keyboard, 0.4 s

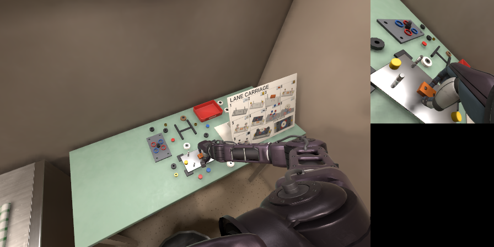R 82 730 389, -1 100 2, -46 -2 89, 13, tips 13 21 104, 13 56 105, 6 38 52, -8 35 47, -18 35 42. Base. Camera 757, 0 78 62, 100 0 0

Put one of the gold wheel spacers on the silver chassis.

> a1 r23 k1 z3 index 0 1 0 middle 0 -1 5 ring 0 0 3 little 1 -2 4
